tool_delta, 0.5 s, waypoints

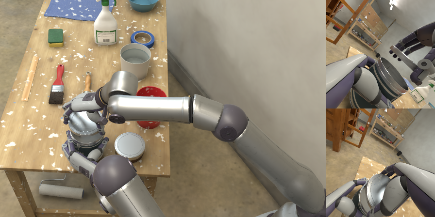R -148 919 681, -1 100 0, -94 -1 35, 105, tips 17 -8 136, 28 114 136, 5 114 138, -17 112 135. L -147 1008 692, 4 16 99, 100 2 -5, 106, tips 16 11 136, 29 -117 137, 6 -107 138, -17 -109 134. Camera 1108, 8 76 64, 99 -11 0

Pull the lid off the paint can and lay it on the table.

R501499487500500500485t498529502i500486503m500483500r500496501 L502500500500500500485t504459504i499520505m500518499r498504501
